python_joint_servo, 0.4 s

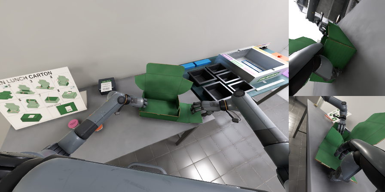R joints 15 51 -16 80 109 -77 -87, 504 -293 828, 4 32 -95, 9 94 32, 50, tips 17 13 124, 27 80 125, 6 80 125, -16 80 121. L joints 6 31 -26 107 65 -53 -76, 518 85 820, 44 -20 -87, 4 98 -20, 6, tips 16 -37 122, 24 -58 124, 6 -60 124, -14 -62 121. Torso joints 699. Base. Head 8 52. Camera 119 10 1447, 61 9 -79, 14 -99 0
right.servo_j([0.269, 0.891, -0.288, 1.401, 1.903, -1.347, -1.510])
right.gripper.move(0.050)
right.move_thumb(0.017, 0.013, 0.124)
right.move_index(0.027, 0.080, 0.125)
right.move_middle(0.006, 0.080, 0.125)
right.move_ring(-0.016, 0.080, 0.121)
left.servo_j([0.106, 0.542, -0.454, 1.870, 1.143, -0.922, -1.329])
left.gripper.move(0.006)
left.move_thumb(0.016, -0.037, 0.122)
left.move_index(0.024, -0.058, 0.124)
left.move_middle(0.006, -0.060, 0.124)
left.move_ring(-0.014, -0.062, 0.121)
torso.move(0.699)
base.move(0.000, 0.000, 0.000)
head.move(0.141, 0.909)

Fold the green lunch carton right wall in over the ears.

right.servo_j([0.278, 0.844, -0.268, 1.367, 1.951, -1.366, -1.529])
right.move_thumb(0.017, 0.014, 0.124)
right.move_index(0.026, 0.080, 0.125)
left.servo_j([0.098, 0.528, -0.468, 1.819, 1.146, -0.883, -1.397])
left.gripper.move(0.000)
left.move_thumb(0.018, -0.044, 0.120)
left.move_index(0.024, -0.053, 0.123)
left.move_middle(0.006, -0.058, 0.123)
left.move_ring(-0.014, -0.060, 0.121)
torso.move(0.697)
